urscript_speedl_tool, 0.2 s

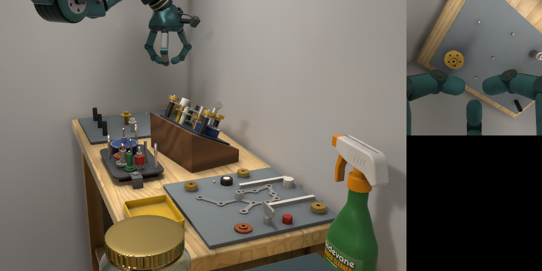R -97 218 1234, 0 100 -1, -88 0 -47, 23, tips 0 -20 136, 17 10 137, -17 10 137. Base. Camera 379, 0 32 95, 100 -1 0

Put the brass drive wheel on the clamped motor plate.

speedl(in_tool([-0.115, -0.105, 0.026, 0.00, -0.03, -0.06]), a=5)
rq_move(215)
set_thumb([0.000, 0.000, 0.000])
set_index([0.000, 0.000, 0.000])
set_middle([0.000, 0.000, 0.000])
set_base([0.000, 0.000, 0.00])
